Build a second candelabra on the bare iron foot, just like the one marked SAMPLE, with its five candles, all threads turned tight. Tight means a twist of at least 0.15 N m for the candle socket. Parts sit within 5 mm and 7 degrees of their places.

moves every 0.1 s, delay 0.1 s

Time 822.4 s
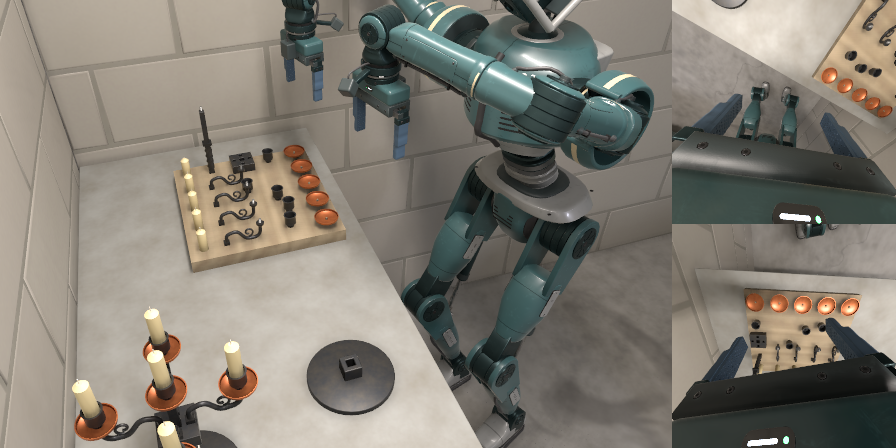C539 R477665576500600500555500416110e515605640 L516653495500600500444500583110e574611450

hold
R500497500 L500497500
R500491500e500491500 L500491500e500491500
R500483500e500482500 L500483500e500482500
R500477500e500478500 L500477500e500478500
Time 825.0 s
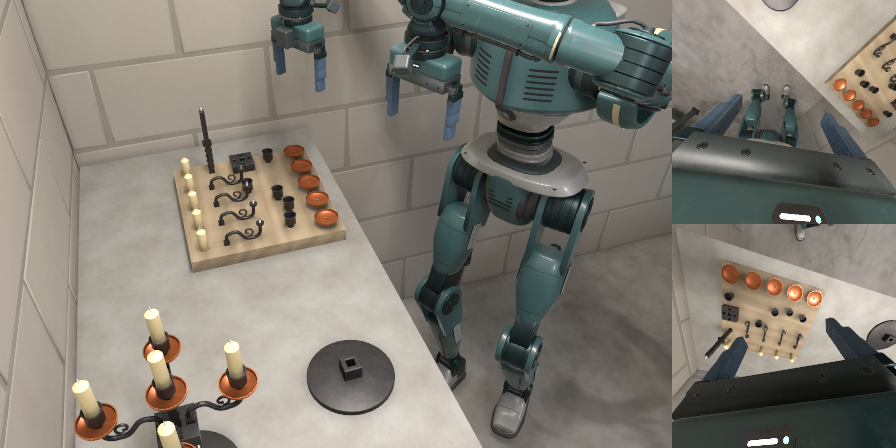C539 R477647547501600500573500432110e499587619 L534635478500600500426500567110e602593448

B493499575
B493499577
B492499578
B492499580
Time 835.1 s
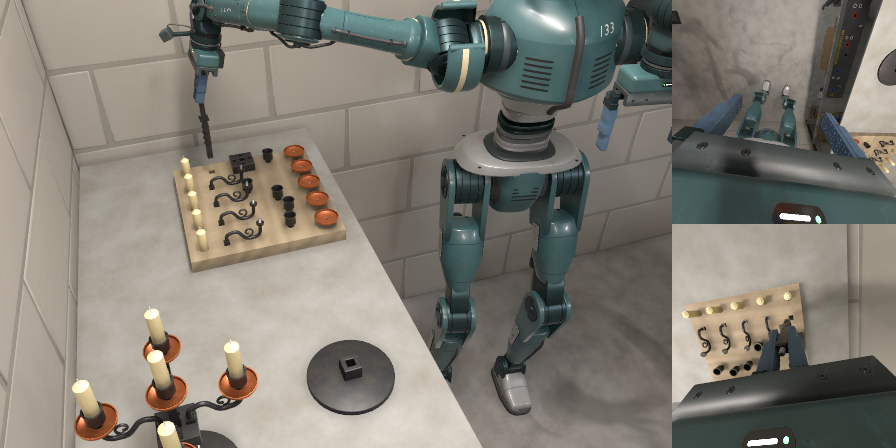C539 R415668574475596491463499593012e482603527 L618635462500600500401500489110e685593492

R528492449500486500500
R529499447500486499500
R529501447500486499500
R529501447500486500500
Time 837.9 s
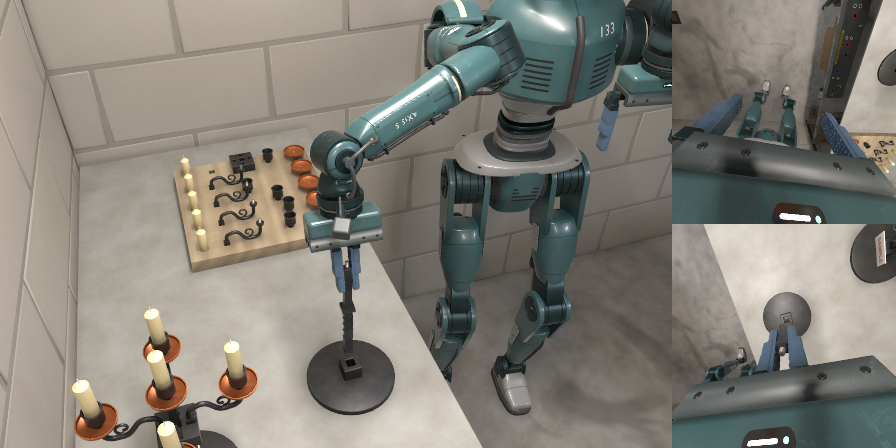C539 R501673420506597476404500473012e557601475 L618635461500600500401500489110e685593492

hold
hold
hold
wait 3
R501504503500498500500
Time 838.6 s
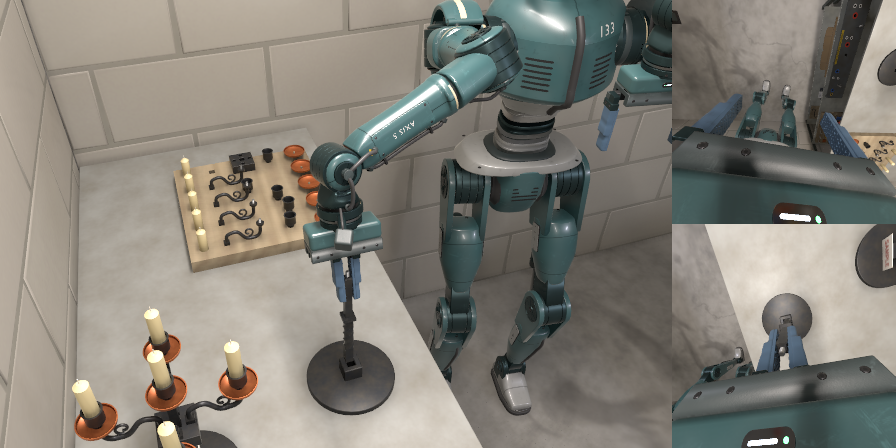C539 R500676420507597476404500471012e556602474 L618635462500600500401500489110e685593492

R503508505500497500500
R502506504500498500500
R501501501
hold
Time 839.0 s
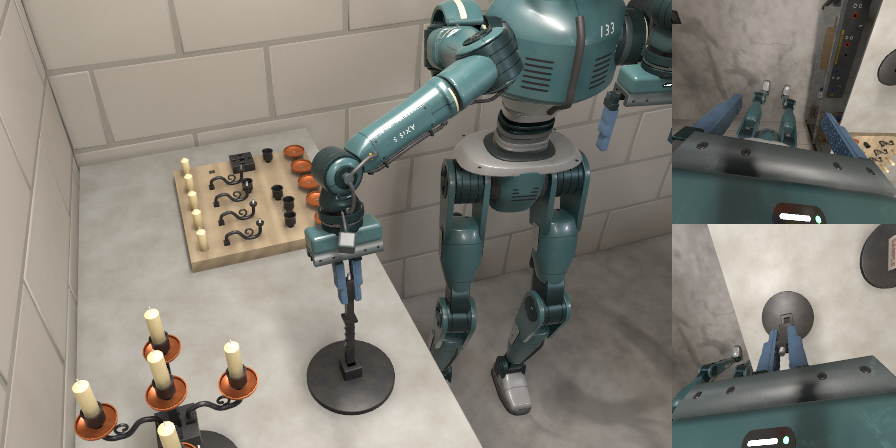C539 R501679421508597476405499468012e556603474 L618635462500600500401500489110e685593492

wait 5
R501500500
R501502500
R501504500
R500504500
R500504501
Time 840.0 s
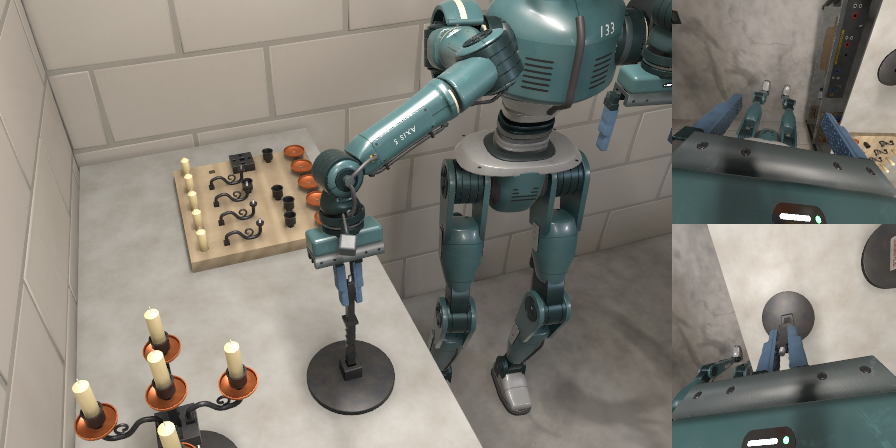C539 R502680421508597476405500468012e556603474 L618635462500600500401500489110e685593492

R500504501
R500504500
R500504500
R500504500
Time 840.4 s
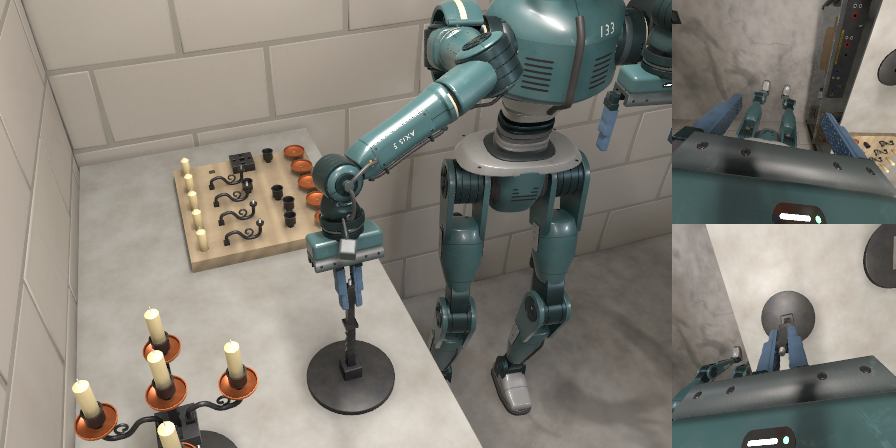C539 R501682421508597476405500468012e556605474 L618635462500600500401500489110e685593492

R500504500
R500504500
R500504500
R500504500
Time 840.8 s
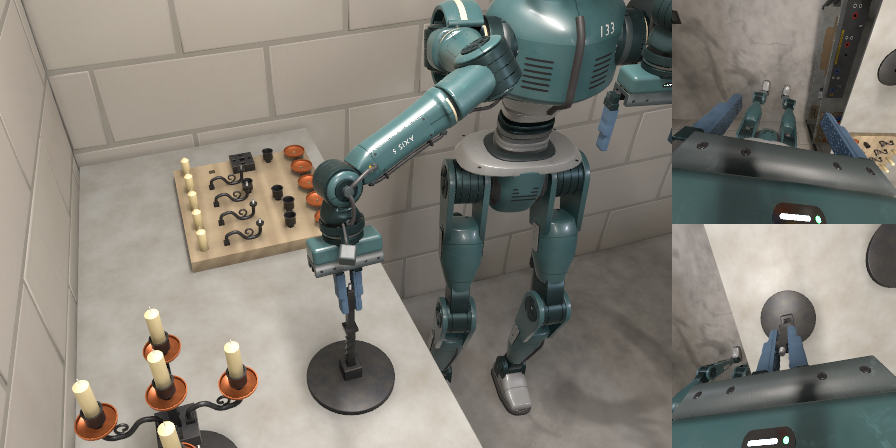C539 R501685421508597476405500468012e556606473 L618635462500600500401500489110e685593492

R500504501
R500504501
R500504500
R500504500
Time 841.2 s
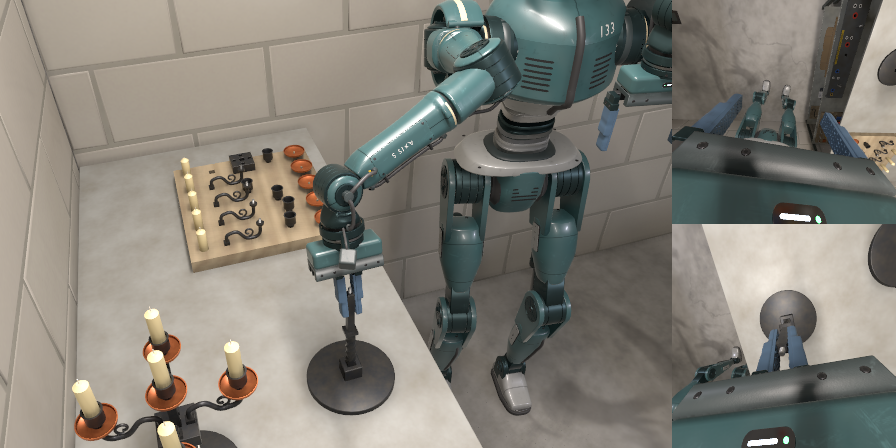C539 R501687421508597476405500468012e556607473 L618635462500600500401500489110e685593492

R500505500
R500499500
hold
hold
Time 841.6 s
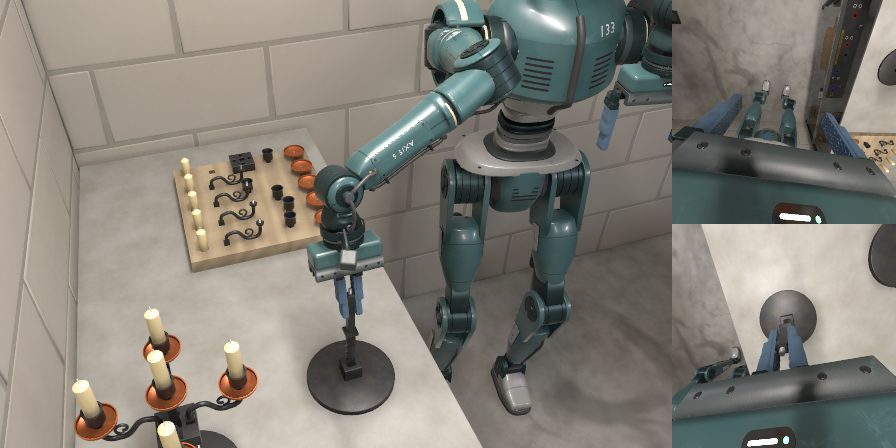C539 R502687421508597476405499468012e556607473 L618635462500600500401500489110e685593492

hold
hold
hold
R500500500500500500540
R500500500500500500540
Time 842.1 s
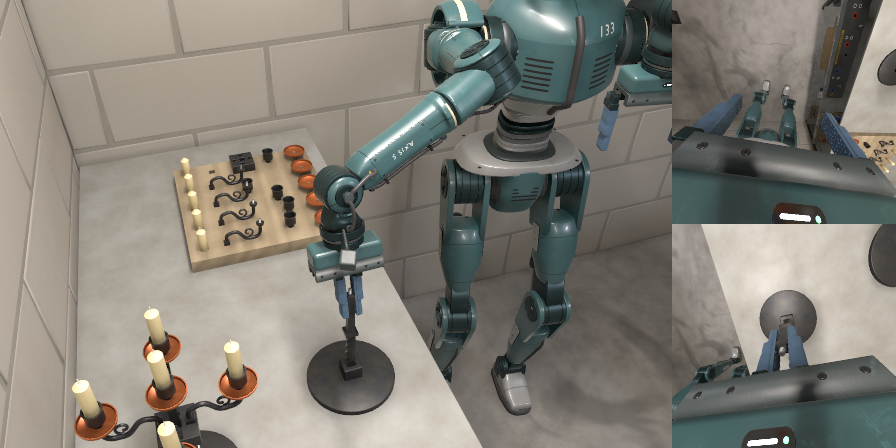C539 R501687421508597476405500468013e556607473 L618635462500600500401500489110e685593492

R500500501500500500540
R500500501500500500540
R500500500500500500537
hold
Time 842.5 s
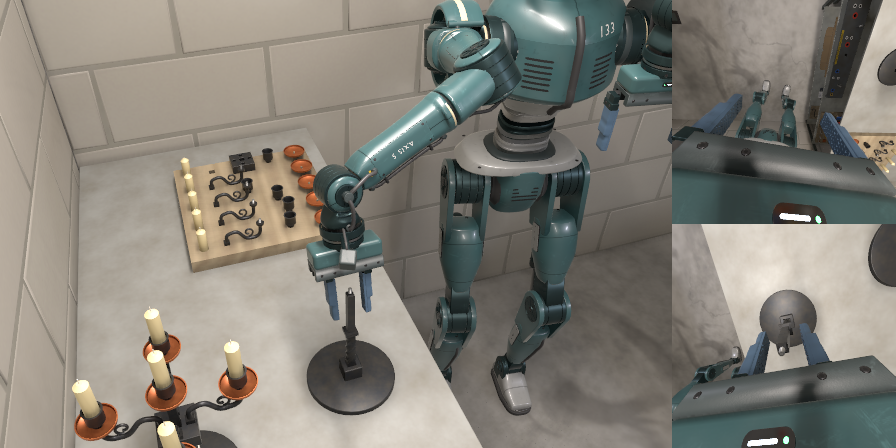C539 R501687421508597476405499468048e556607473 L618635462500600500401500489110e685593492

hold
hold
hold
hold
R500495501
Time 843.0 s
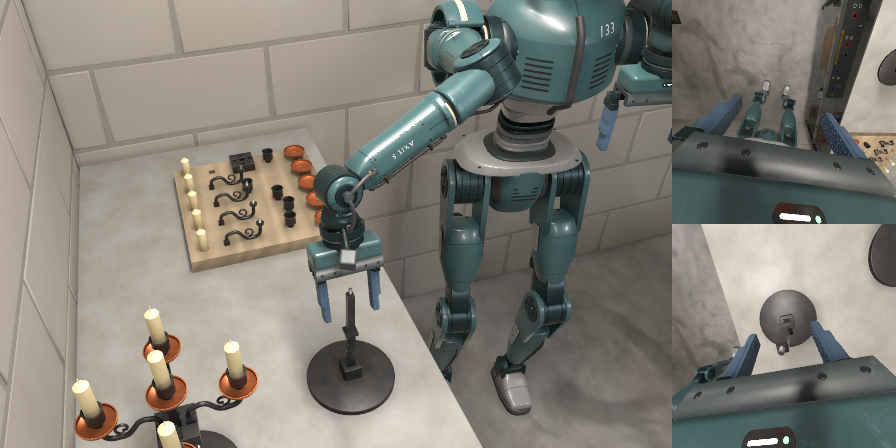C539 R501687421508597476405499468072e556607473 L618635462500600500401500489110e685593492

R499487503
R498476506
R497465509
R494471517500502500500
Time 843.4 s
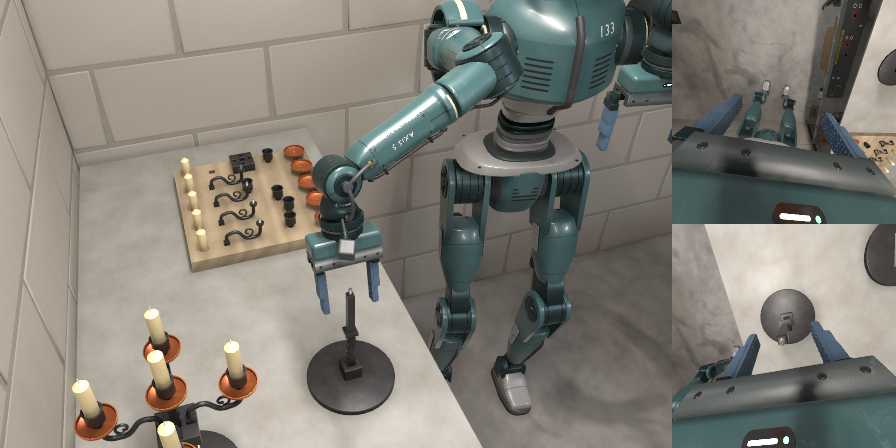C539 R501681422508597476405499468072e556604474 L618635462500600500401500489110e685593492

R490491528499507499500
R485506539498511499500
R481512548498514499500
R479513554498516500500
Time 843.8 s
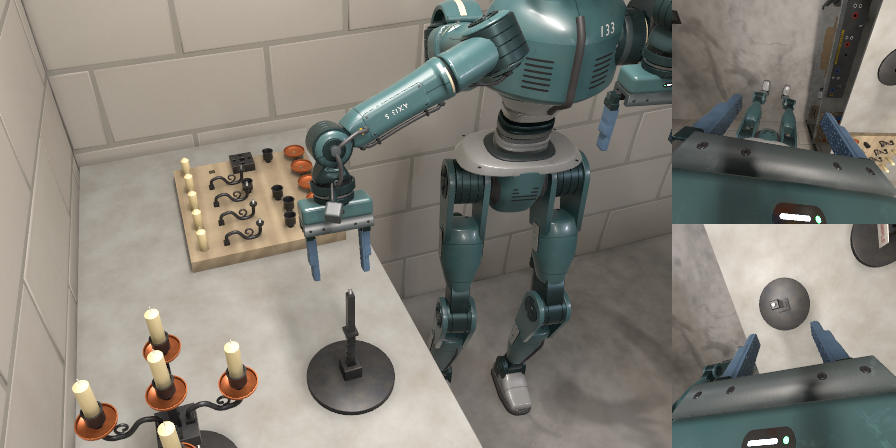C539 R497675434506596473403500477072e558596477 L618635462500600500401500489110e685593492

R479513555498516500500
R479513556498516500500
R478513556498516500500e477492504
R478513555498516500500
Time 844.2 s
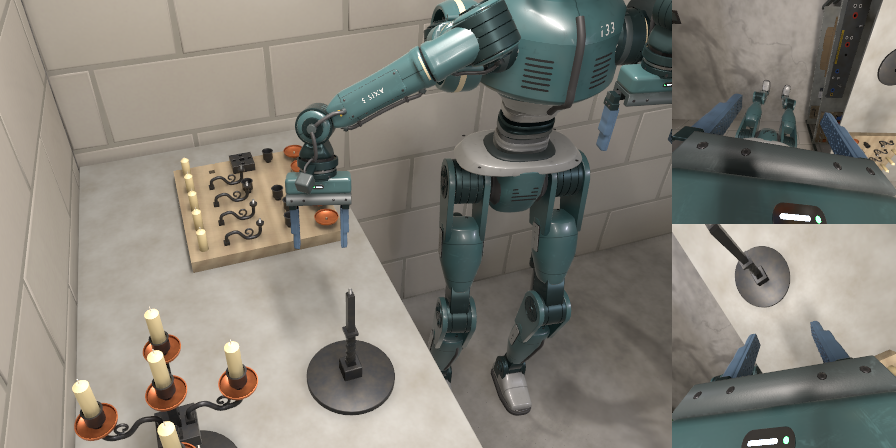C539 R487681458499595469400500501072e553593478 L618635462500600500401500489110e685593492

R479513554498516500500
R478513555498516501500
R478513556498515501500
R478513556498516501500e457504510
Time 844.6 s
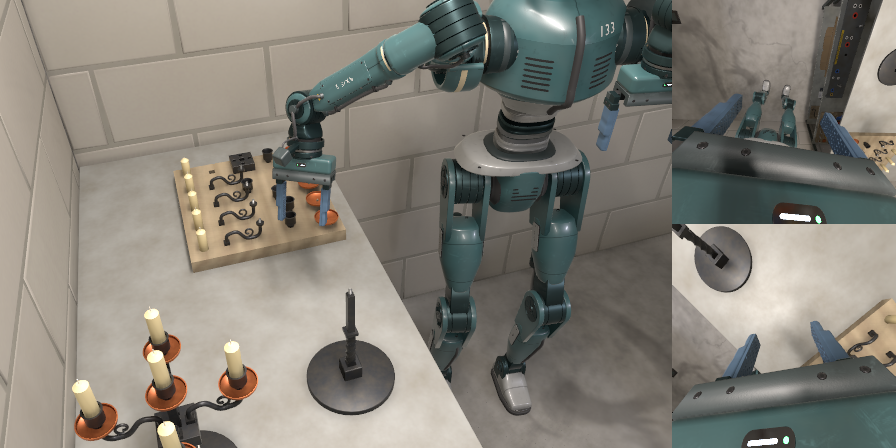C539 R477687483491594466403500526072e539592480 L618635462500600500401500489110e685593492

R478513556498516501500
R479513556498516501500
R479513555498516501500
R478513555498516502500
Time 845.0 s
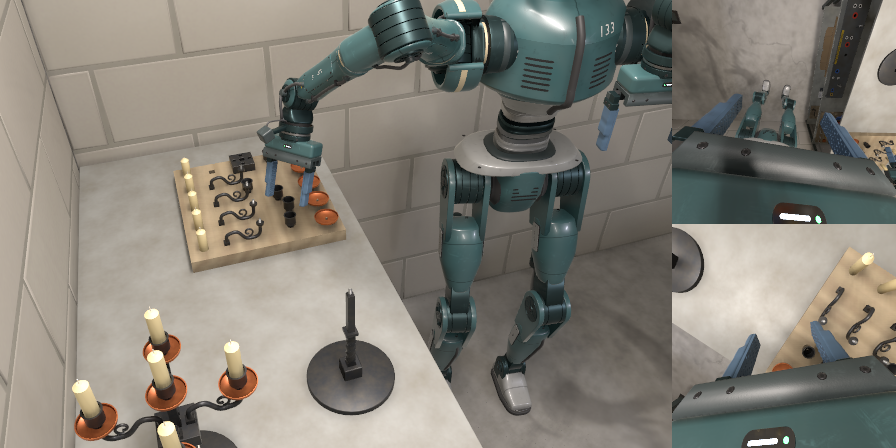C539 R468692508481592466412500548072e520595485 L618635462500600500401500489110e685593492

R477513556498516502500e455516527
R478512556498516502500e458515530
R479512556498516502500
R478512555499516502500
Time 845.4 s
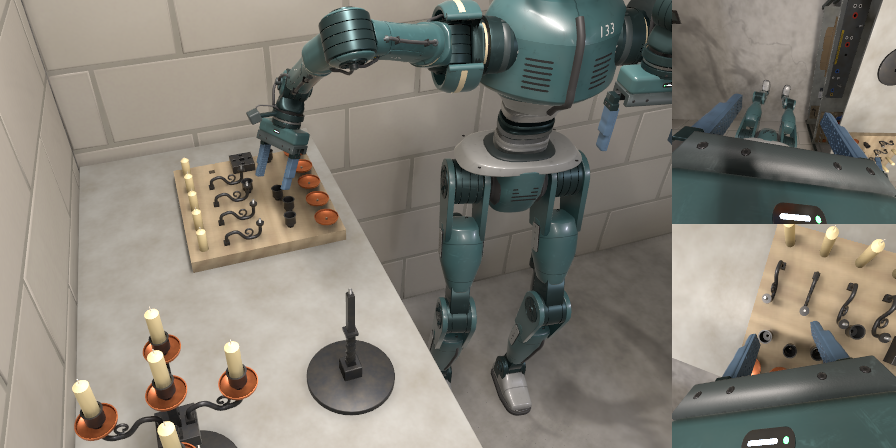C539 R458698533471590469427500568072e499602497 L618635462500600500401500489110e685593492

R478513557499516502500
R479513557499516502500
R478513557499516503500
R479512555499515503500
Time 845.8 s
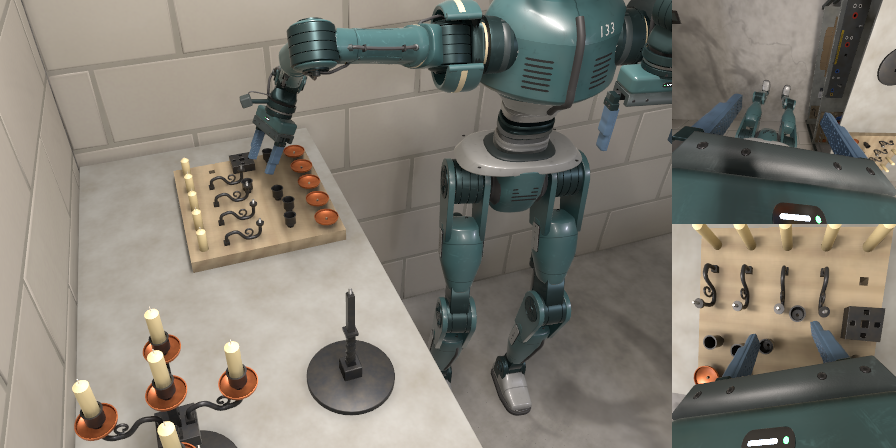C539 R448704558462589475446501584072e485612513 L618635462500600500401500489110e685593492

R480511553499515502500
R483509544500513502500
R488507532500509502500
R493504519500506501500
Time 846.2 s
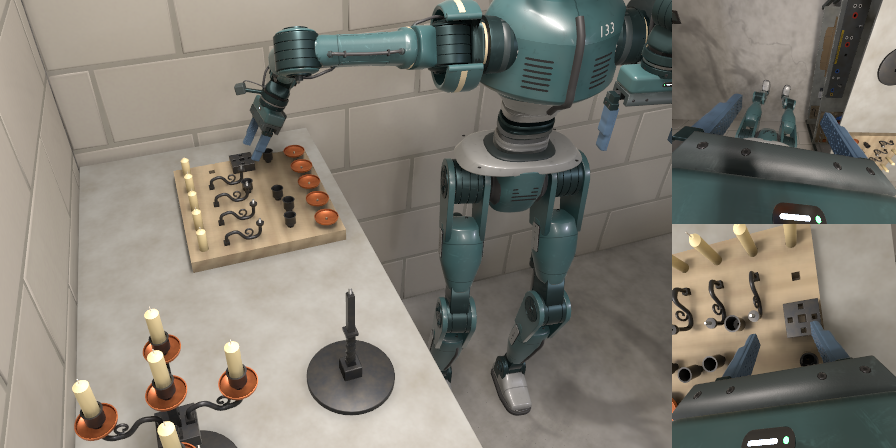C539 R440709581454587483465501594072e478622528 L618635462500600500401500489110e685593492

R497501507
hold
hold
hold
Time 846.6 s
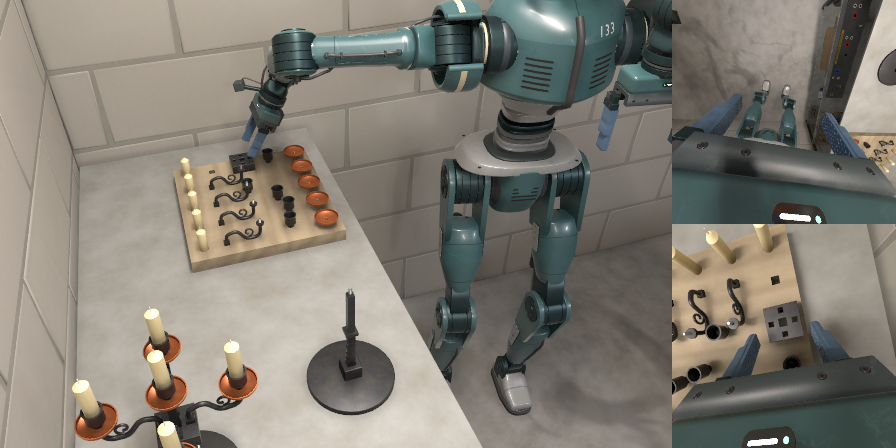C539 R438710586453587485470500595072e477624532 L618635462500600500401500489110e685593492

hold
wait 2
R496508498501499501500
R492515496501499502500
R490518496
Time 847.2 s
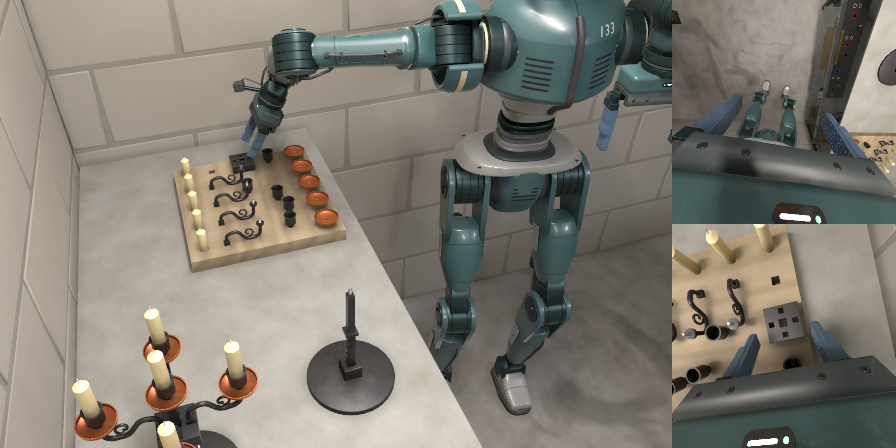C539 R437711586452587485470500595072e477624532 L618635462500600500401500489110e685593492

R490518497
R491517497
R493514498
R496507499
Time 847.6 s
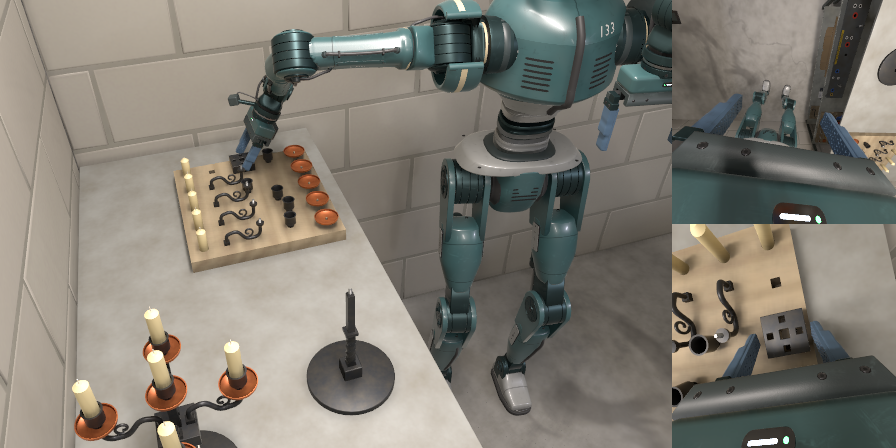C539 R433719584451586485469499595072e476626535 L618635462500600500401500489110e685593492

R499502500501500500500
R500500500
hold
R500500500500500500460
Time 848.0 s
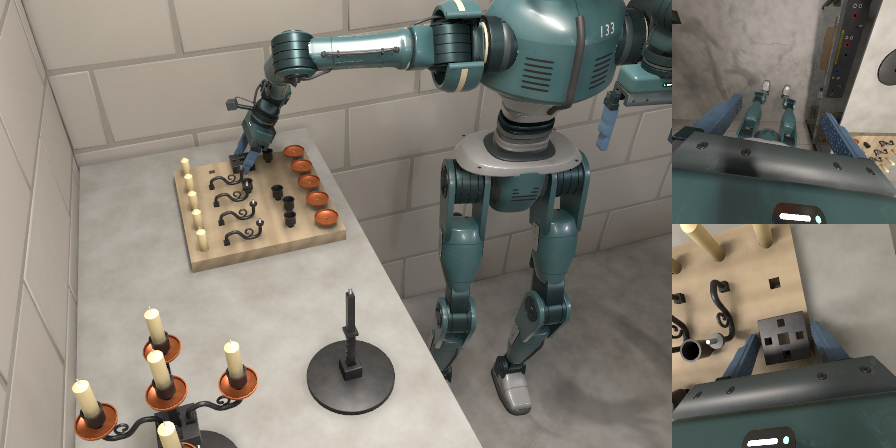C539 R432721584451586486469498595072e476627536 L618635462500600500401500489110e685593492

R500500500500500500460
R500500500500500500460
R500500500500500500460
R500500500500500500490
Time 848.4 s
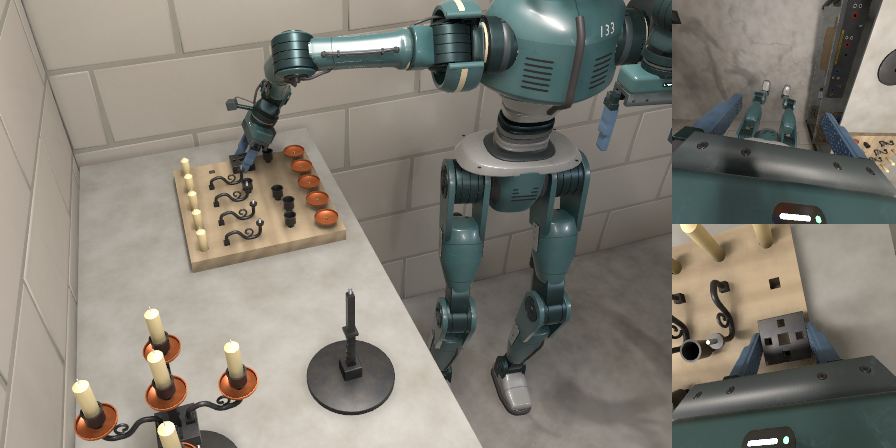C539 R432721584451586486469498595058e476627536 L618635462500600500401500489110e685593492

R500500500500500500490
R500500500500500500490
hold
R500499500
R500493500
R500484499
R501470497500498501500
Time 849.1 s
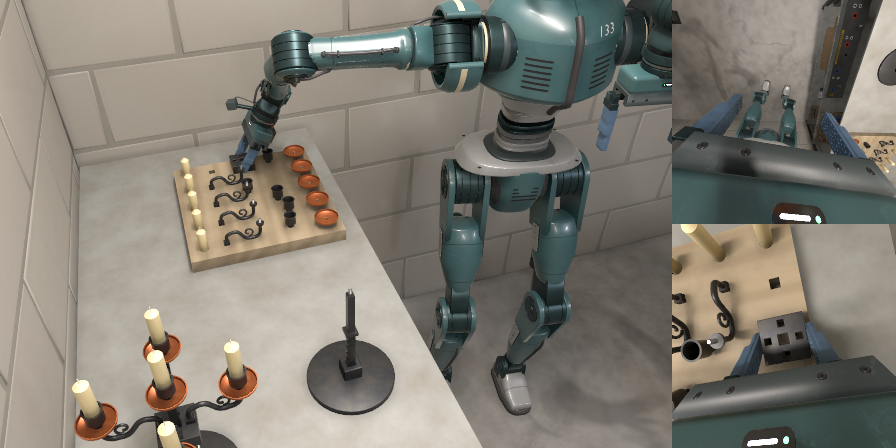C539 R432720584452586486469498595058e476626536 L618635462500600500401500489110e685593492

R504459493500495501500
R509455480500491500500
R514457465500488500500
R518467453500486500500
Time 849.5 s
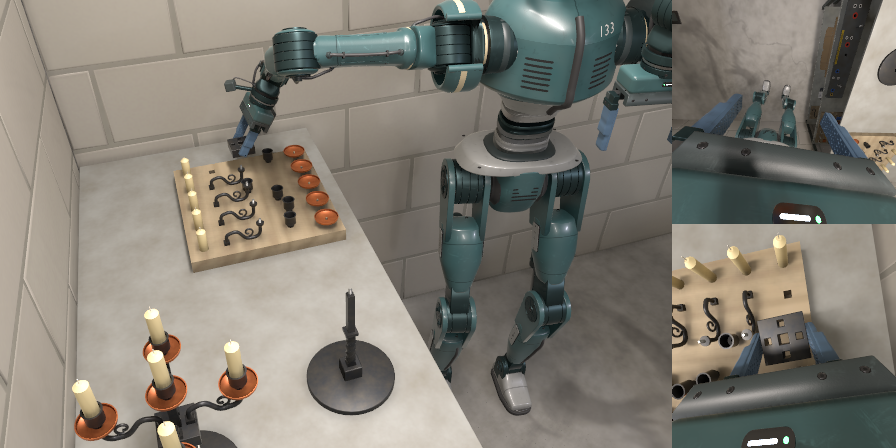C539 R434705580452586482462498593058e478621526 L618635462500600500401500489110e685593492

R522478446500485500500
R524485442499484500500
R524486442499484500500
R524486442500485499500
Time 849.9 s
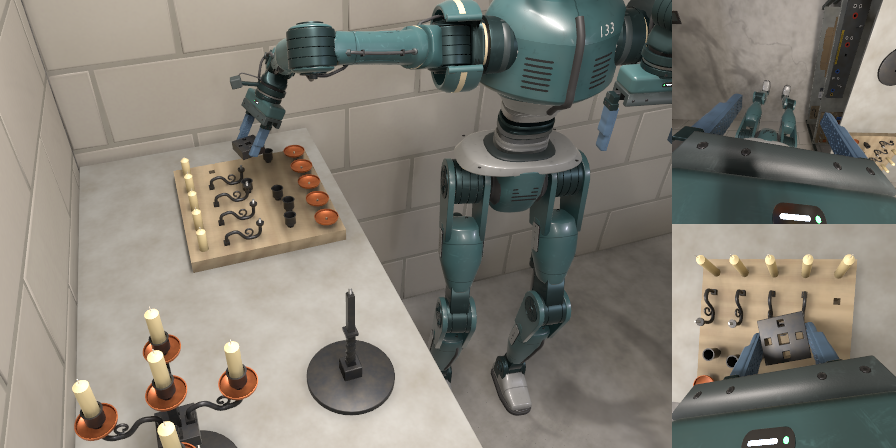C539 R443694557457586472443498582058e487611509 L618635462500600500401500489110e685593492

R525486441500485499500
R525487442499485500500e537479470
R525487441499484500500e540479473
R524486442499485500500e543482475
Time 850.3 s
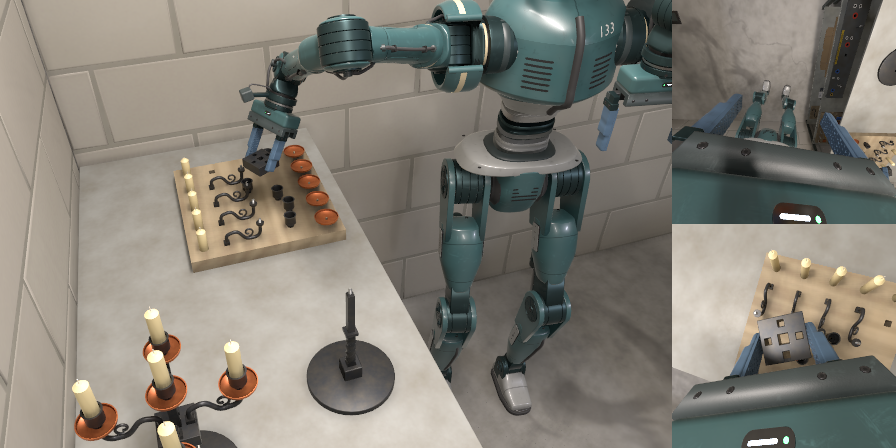C539 R454688531465586464426498567058e503603494 L618635462500600500401500489110e685593492

R524486443500485500500e545485478
R525486443500485500500
R525486443499485499500
R524486444499485499500
